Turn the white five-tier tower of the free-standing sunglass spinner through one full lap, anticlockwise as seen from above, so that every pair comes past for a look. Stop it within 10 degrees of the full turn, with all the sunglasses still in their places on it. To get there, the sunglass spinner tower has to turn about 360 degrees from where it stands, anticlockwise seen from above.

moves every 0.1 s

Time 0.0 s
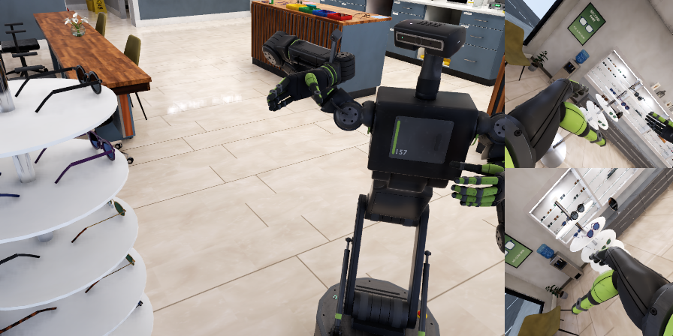C529 R525587489478522405403505523096t515488623i521606624m504606625r487607622l472604602e521581591 L614617450406500535535513593096t515512623i521394624m504394625r487393622l472396602e689690483

R501499500 L501499500
R499500499501500501500
R496502497502499502500
R490504492505499504500
R482507486508498507500
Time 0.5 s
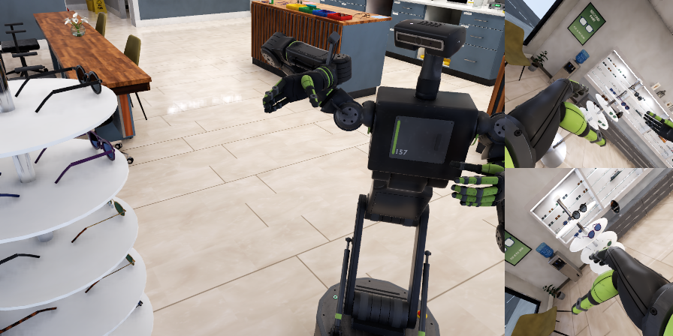C529 R521589486478526406403500522096t515488623i521606624m504606625r487607622l472604602e520582590 L614617450406500535535513593096t515512623i521394624m504394625r487393622l472396602e689690483

R476510482510497509500
R471513479512497510500
R469514478514497511500
R468514478514497512500
R468513478513497512500 L502499501
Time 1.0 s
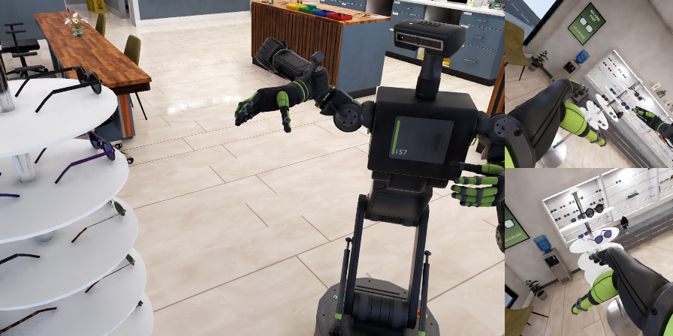C529 R505596476477543412404478514096t515488623i521606624m504606625r487607622l472604602e515584585 L614617450406500535535513593096t515512623i521394624m504394625r487393622l472396602e689690483

R468512478513497512500
R468511478514496512500
R467511479514496512500
R467511479513497512500
R467510479513497512500
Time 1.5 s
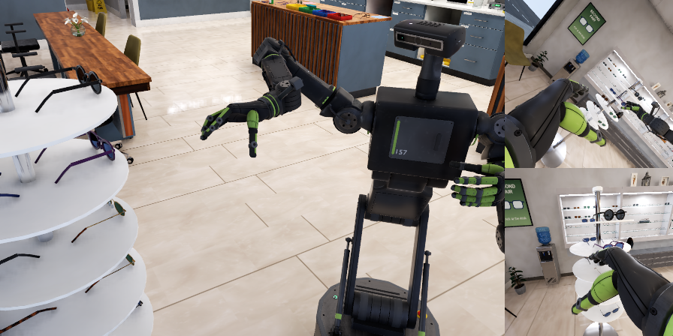C529 R484605463470560426412453497096t515488623i521606624m504606625r487607622l472604602e514582576 L614617450406500535535513593096t515512623i521394624m504394625r487393622l472396602e689690483

R467510479513497512500
R467509479513497512500
R466508479513497512500
R466508480513497512500
R466508480514497511500
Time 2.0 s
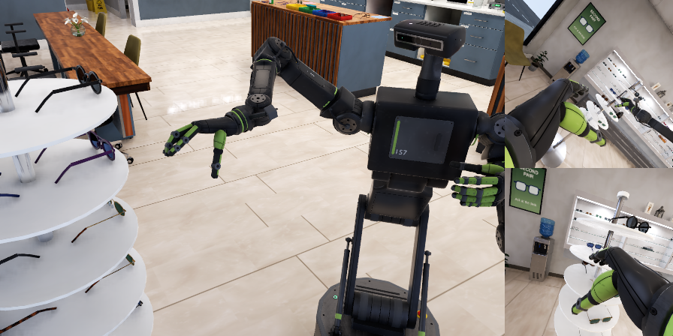C529 R464612452460570441425438477096t515488623i521606624m504606625r487607622l472604602e515579561 L614617450406500535535513593096t515512623i521394624m504394625r487393622l472396602e689690483

R466507479514497512500
R466506478513496512500e500506464
R464507478513496512500e497513464
R464507479511497510500e496518463
R467507479507498507500e497521463
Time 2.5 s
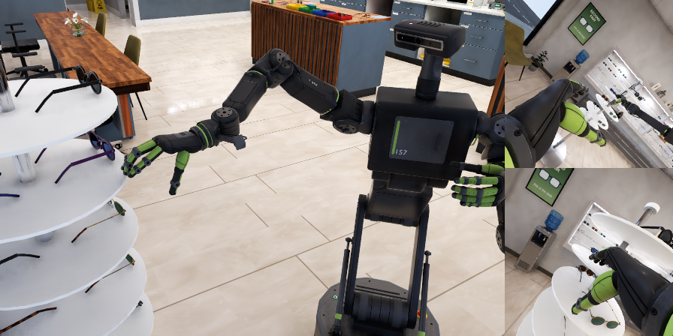C529 R443617440449574457440433457096t515488623i521606624m504606625r487607622l472604602e515583542 L614618450406500535535512593096t515512623i521394624m504394625r487393622l472396602e689690483

R475508482503499504500e499520468
R485508487501500502500e499517476
R493509493500500501500e499513487
R499512499
R501510501
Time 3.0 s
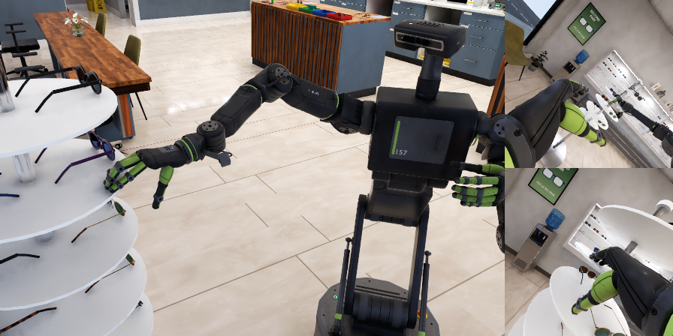C529 R436623435446573458443432455096t515488623i521608623m504609624r487607621l472604602e514591532 L614617450406500535535513593096t515512623i521394624m504394625r487393622l472396602e689690483

R501508501
Ri500497501m500496501
Ri500496502m500495502
Ri500495502m500494502
R501504503i500494502m500493502r500498501
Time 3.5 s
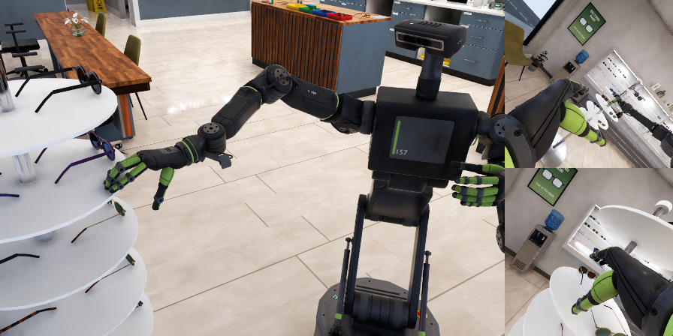C529 R436623435446572457443431455096t515488623i521609623m504610625r487608621l472604602e513592532 L614617450406500535535513593096t515512623i521394624m504394625r487393622l472396602e689690483

R501502507i499494502m500492501
R502501513502500497500i499493502m500492501r500498501
R503501520502501497500i499494502m500492501r500498500
R503502528502502497500i499494502m499492502
R501502536503502496500r500500499
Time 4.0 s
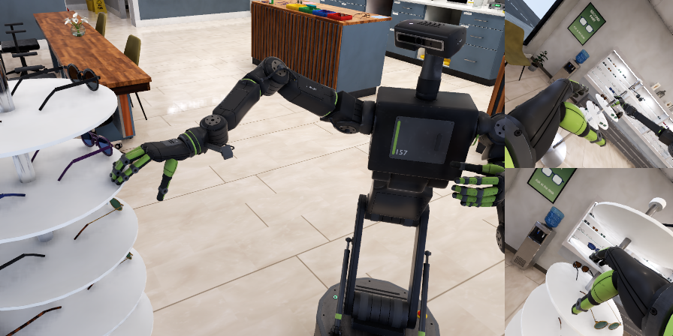C529 R437622445447574459441433454096t515488623i521606624m504607625r488606622l472604602e512589541 L614617450406500535535513593096t515512623i521394624m504394625r487393622l472396602e689690483

R496502543503502496500r500501500
R491503549502504497500
R485504550501505497500
R479505549501505498500
R474505546501505498500i500497501
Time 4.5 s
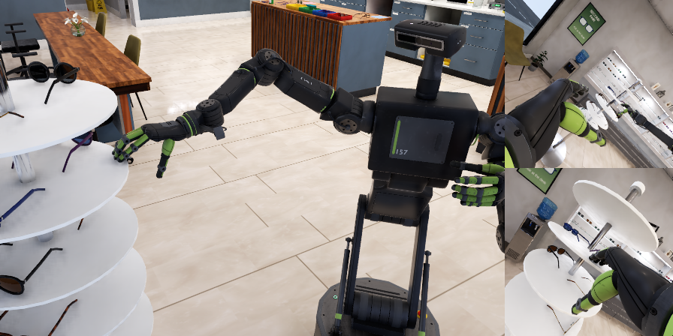C529 R429622470446576464437435457096t515488623i520604625m504606626r488607622l472604602e509588561 L614617451406500535535513593096t515512623i521394624m504394625r487393622l472396602e689690483

R469505542501505498500i500498501
R464505538500505499500
R460505533500504499500m499495500
R462506527500503500500i500498500
R466506520499503501500i501499500
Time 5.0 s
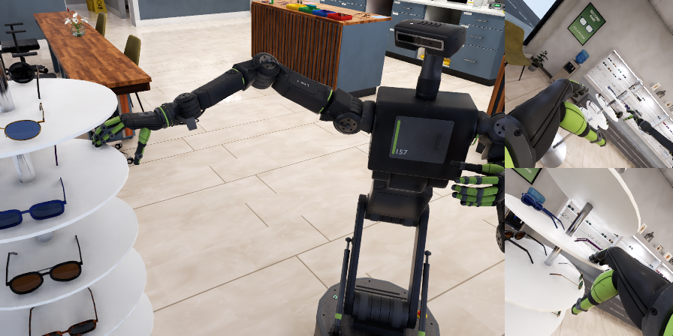C529 R410622488442574466436433462096t515488623i520604625m503606625r488607622l472604602e507593567 L614617450406500535535513593096t515512623i521394624m504394625r487393622l472396602e689690483

R475506513499502501500
R484506508
R492505503
R498505501501501499500i501500500m500495501
hold
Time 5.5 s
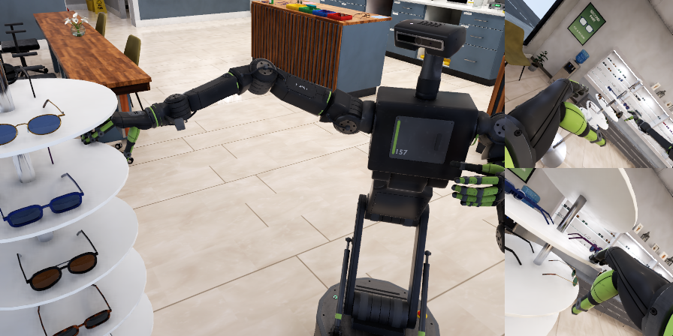C529 R403622490440573466437431464096t515488623i521604625m503606625r488607622l472604602e505596564 L614617450406500535535513593096t515512623i521394624m504394625r487393622l472396602e689690483

hold
R501503501i501500500
R501498500m501496501
R502492499i500501500
R509489494500500498500m500497501
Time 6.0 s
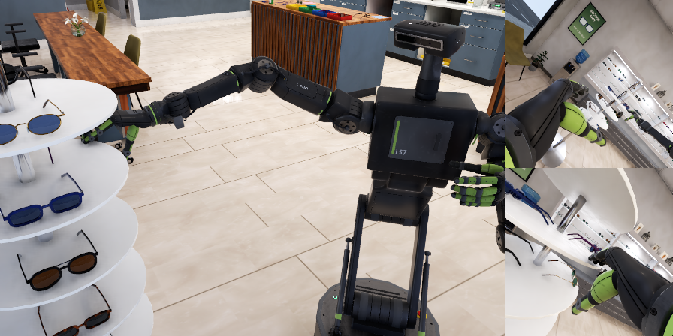C529 R403621490441574467436432463096t515488623i522604625m504603626r488607622l472604602e506594562 L614617450406500535535513593096t515512623i521394624m504394625r487393622l472396602e689690483

R517487488500499498500m500500501
R526488479501498498500m500503500
R534490471501497498500m500504499
R536494465501497499500
R535496462501496499500
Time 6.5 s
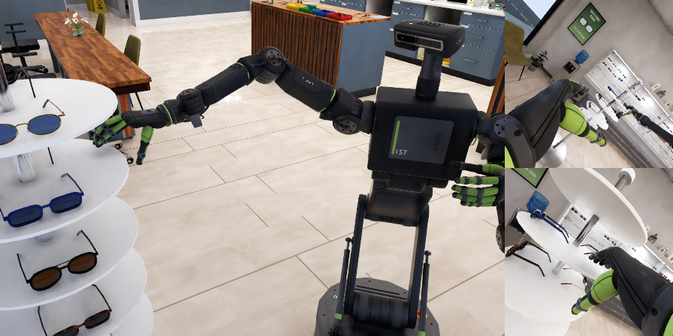C529 R418617474445576465436435460096t515488623i521605624m504606625r488607622l472604602e511585558 L614617450406500535535513593096t515512623i521394624m504394625r487393622l472396602e689690483

R531498461501496499500
R528499459500497500500
R526500456499497500500
R523501455499496501500
R519503455499496502500
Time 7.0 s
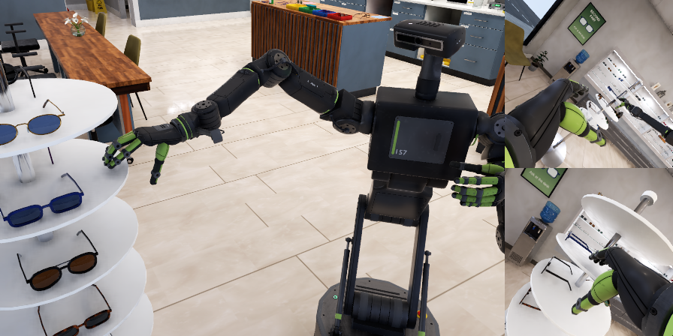C529 R432617450447576462439435455096t515488623i521605624m504606625r488607622l472604602e514584544 L614617450406500535535513593096t515512623i521394624m504394625r487393622l472396602e689690483

R515505458498497502500
R512507467498497502500e498516476
R508508479e496516486
R504509492
R502509499
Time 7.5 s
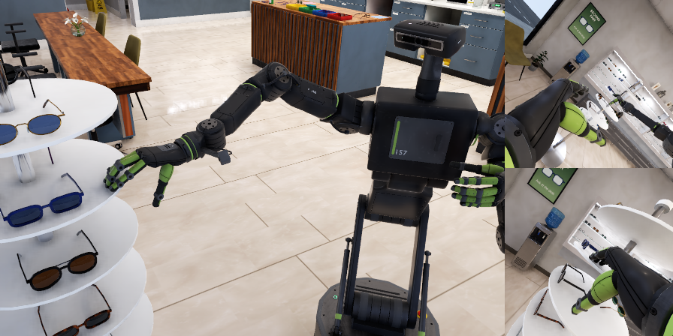C529 R436622436447574459442432455096t515488623i521607624m504608625r488607622l472604602e514590533 L614617450406500535535513593096t515512623i521394624m504394625r487393622l472396602e689690483

R503506505
R503504509501500499500
R502502517502500498500m500496501
R502501525502501497500i499496501m500495501
R500501535502502497500m499493501
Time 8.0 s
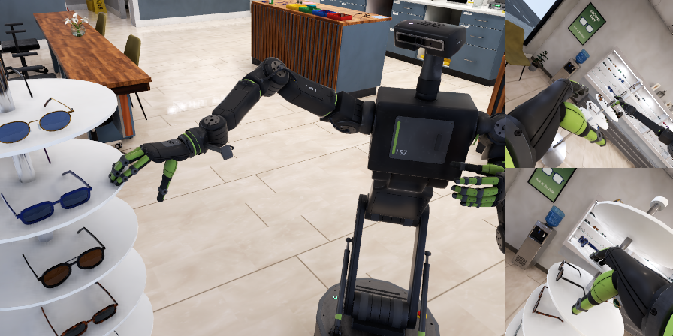C529 R437622444447575460441434454096t515488623i522608623m505610625r488608621l472604602e512589540 L614617450406500535535513593096t515512623i521394624m504394625r487393622l472396602e689690483

R497501544502502497500i499495502
R491501550502503497500m499493501
R485502553502505498500
R478503552501505499500i499496501m499494501
R472504549501505499500
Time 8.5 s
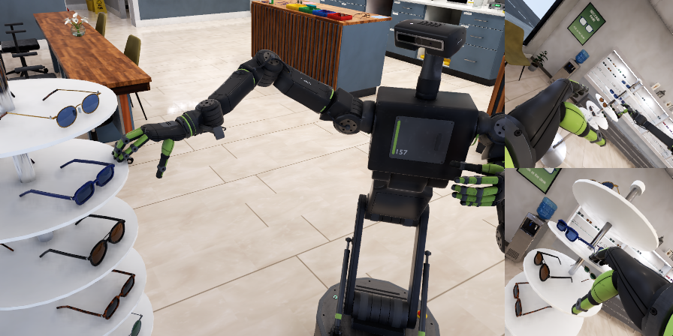C529 R429622470446576464437435458096t515488623i521605624m504606625r488607622l472604602e508589562 L614617451406500535535513593096t515512623i521394624m504394625r487393622l472396602e689690483

R466504544501505499500m499495501
R461505540500505499500
R456506535500504500500i500498501
R454506529500504501500
R457506522499503502500m499495502
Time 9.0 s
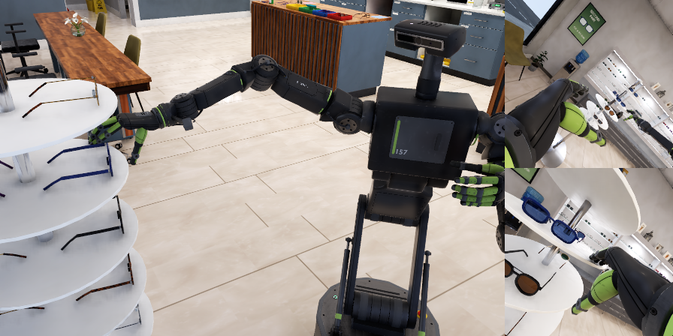C529 R407622488442574466436433463096t515488623i521606624m504607625r488607622l472604602e506594566 L614617450406500535535513593096t515512623i521394624m504394625r487393622l472396602e689690483

R464506515498502503500
R475506510
R485505506500501501500m500493501
R494504503
Rm500492501
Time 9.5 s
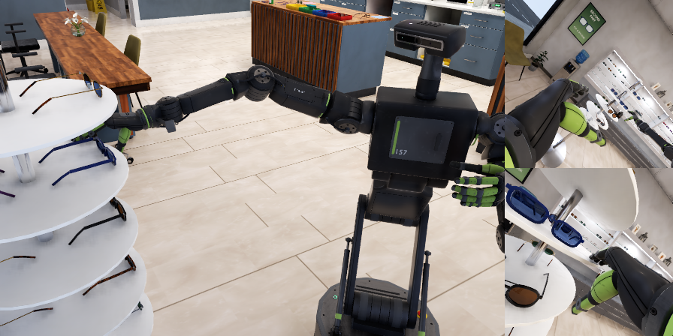C529 R396623491439571465438430465096t515488623i521606624m504608625r488607622l472604602e503600559 L614617450406500535535513593096t515512623i521394624m504394625r487393622l472396602e689690483

Rm500492501
Rm500492501
R500503502
R500498502i501497501m500491501
R503491503
R511488506501501498500
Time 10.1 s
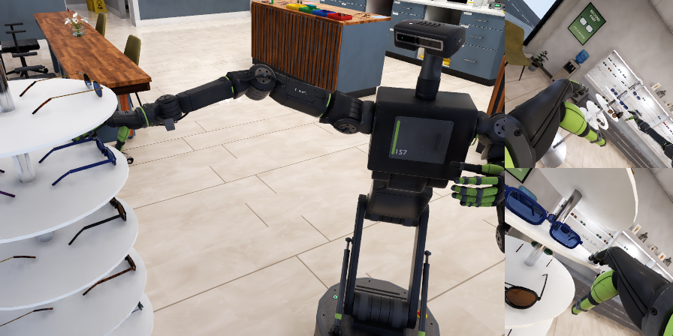C529 R396621491439571466438430465096t515488623i521602625m504602626r488607622l472604602e504597557 L614618450406500535535512593096t515512623i521394624m504394625r487393622l472396602e689690483

R522487509501501497500i500502499m500497500
R537487510502502495500i500504498m500504499 L503499502
R549490508503501495500m500507499
R555492499503500496500i500505498
R555496489502498497500e516480519
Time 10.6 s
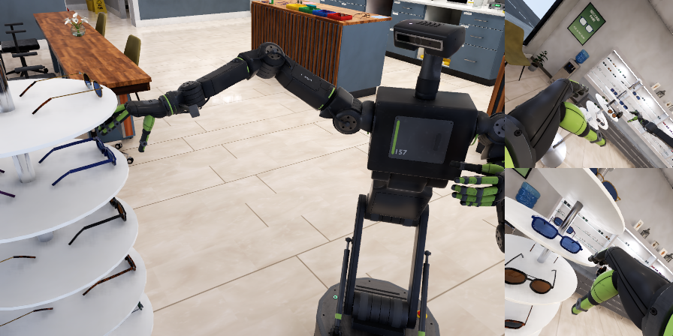C529 R416616494443576469433436464096t515488623i521601626m504605625r488607622l472604602e512584572 L614617451406500535535513593096t515512623i521394624m504394625r487393622l472396602e689690483

R551498479502496498500
R547498471501495499500
R541498464501495499500
R537499459501494499500
R531499455500493499500
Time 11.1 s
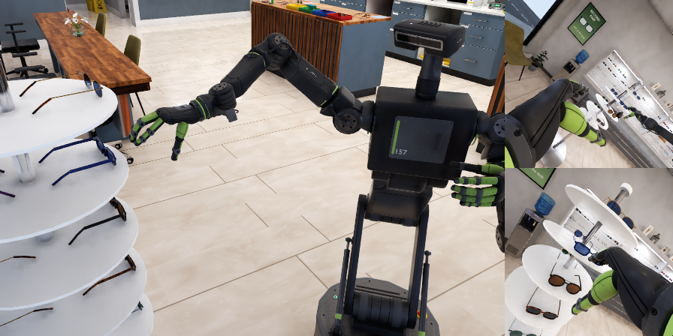C529 R438616480447578467434438458096t515488623i521601626m504606625r488607622l472604602e516578571 L614617450406500535535513593096t515512623i521394624m504394625r487393622l472396602e689690483

R524499453499494500500
R516500451499495501500
R509501448499495501500
R500501447499496501500e497512452
R491501449498497502500e495521451
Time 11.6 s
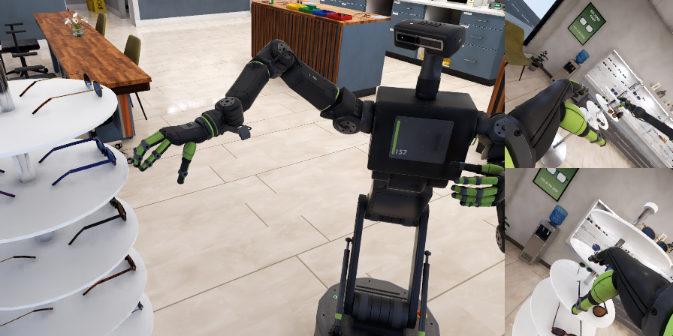C529 R447617448451578461440437451096t515488623i521601626m504606625r488607622l472604602e515580548 L614617450406500535535513593096t515512623i521394624m504394625r487393622l472396602e689690483

R481504454497499503500e495529452
R473506462496501505500
R474507473495502505500
R480507484496502504500
R489507494
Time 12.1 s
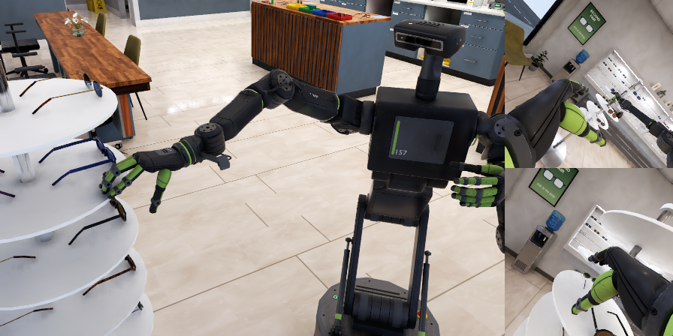C529 R435621429446572457443431455096t515488623i521601626m504606625r488607622l472604602e515595525 L614618450406500535535512593096t515512623i521394624m504394625r487393622l472396602e689690483

R498508501
R501507507i499505498
R501504511501500499500
R502502519502500498500i498504499
R504501527502501497500m500495501
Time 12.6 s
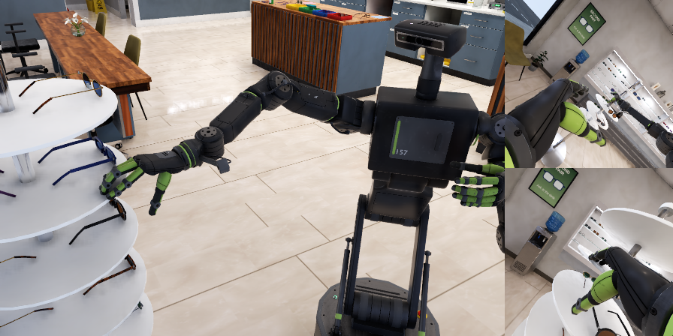C529 R436623431446572457444430455096t515488623i522605624m504610624r488608621l472604602e513595529 L614618450406500535535513593096t515512623i521394624m504394625r487393622l472396602e689690483

R504499537503502496500
R501499546503503496500m500493501r500498500
R497500553503503496500i498500500m500493501
R493500556502503497500
R487501555502505498500i499498501m499494502r500501500
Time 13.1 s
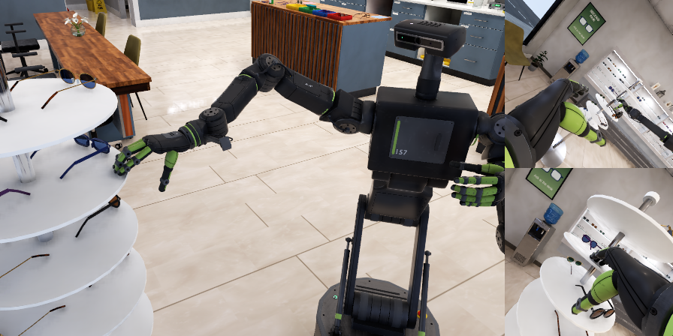C529 R435622455448576461439435455096t515488623i520608623m505608625r488606621l472604602e509589553 L614617451406500535535513593096t515512623i521394624m504394625r487393622l472396602e689690483

R481502553501505498500i501498501m499494502r500501500
R474502550501505498500i501498501
R468503546501505499500m499493501
R462504541500505500500i501498501m498493501
R459504536500505500500
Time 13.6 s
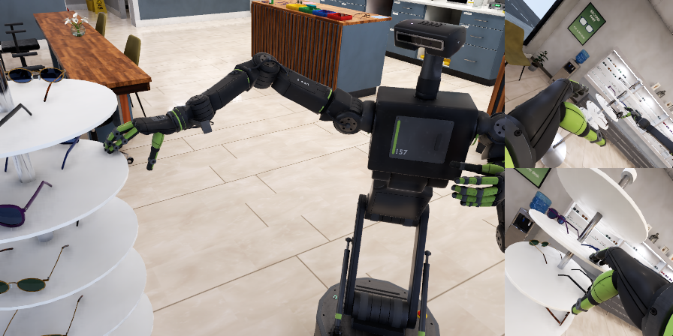C529 R420622480445576465435435460096t515488623i521607624m505607625r488607621l472604602e506593568 L614618450406500535535513593096t515512623i521394624m504394625r487393622l472396602e689690483

R461504528500504501500m498493501
R466505521499503502500i500498501
R476505513
R485504509500501501500
R494503505m500491502
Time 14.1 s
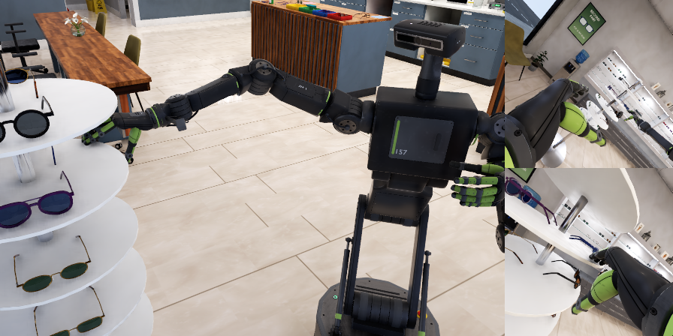C529 R404623489441574466436432464096t515488623i521607624m503608625r488607621l472604602e504597565 L614617450406500535535513593096t515512623i521394624m504394625r487393622l472396602e689690483

hold
Ri499497501
Rm500491501
R500502502i499497501
R500497502
R502491501
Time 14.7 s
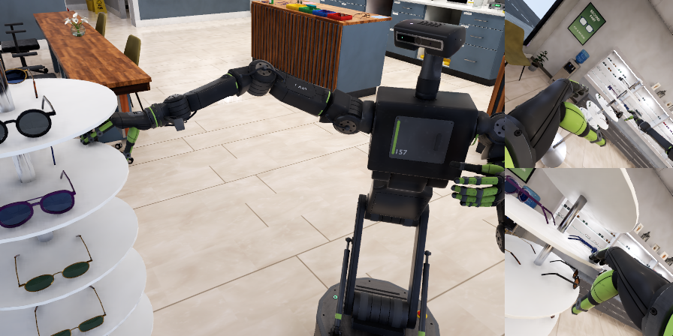C529 R403622490441573466437432464096t515488623i521605624m504605626r488607621l472604602e505597564 L614618450406500535535513593096t515512623i521394624m504394625r487393622l472396602e689690483

R509488496501500498500
R518488488501499498500i500501499
R529489477501498499500i500502499m500504499
R536491469501497498500m500507499
R537493463501496498500
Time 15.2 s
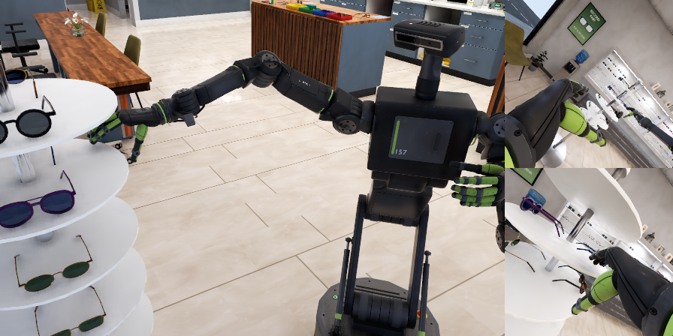C529 R414617480444576466435434461096t515488623i521605624m503603626r488607621l472604602e509588561 L614617450406500535535513593096t515512623i521394624m504394625r487393622l472396602e689690483

R535496459501496499500
R532498456500496499500
R528499455500496500500
R523501453499497501500
R519502451498497502500
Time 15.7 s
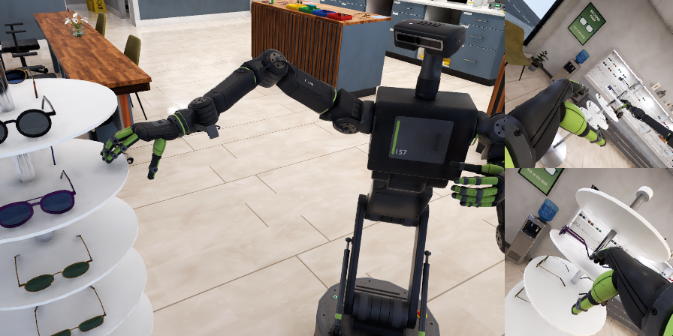C529 R429617455447576463438435456096t515488623i521606624m503606625r488607621l472604602e512586547 L614618450406500535535513593096t515512623i521394624m504394625r487393622l472396602e689690483

R515503451498497503500
R512504453498497503500
R509507464498497502500
R506509476498498502500
R503510489
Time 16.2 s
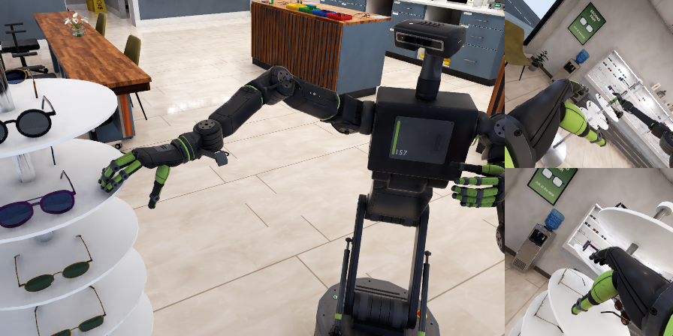C529 R435621432446573458443431455096t515488623i521606624m503606625r488607621l472604602e515592528 L614618450406500535535512593096t515512623i521394624m504394625r487393622l472396602e689690483

R502510499
R502507506m501500500
R503505510501500499500i500498501
R504503517502500498500m500496501
R504502525503500497500i500495502m500495502r500498501
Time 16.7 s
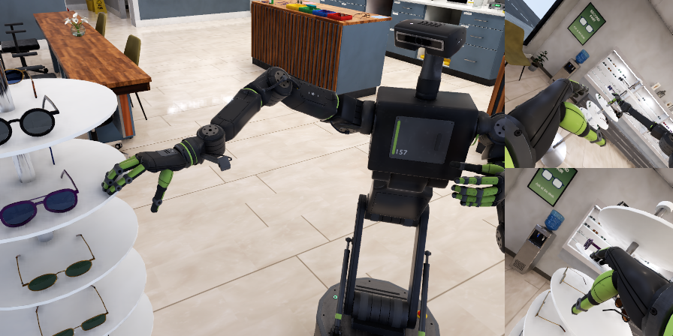C529 R436623434446572457443431455096t515488623i521609623m504611624r488608621l472604602e513592532 L614618450406500535535513593096t515512623i521394624m504394625r487393622l472396602e689690483

R504501536503501496500m500493502
R501501545503502495500i500494502m500492502
R495501552503503496500i499494502e492495545
R489503556502504497500m499492501e491501547
R483505555502505498500i499496501
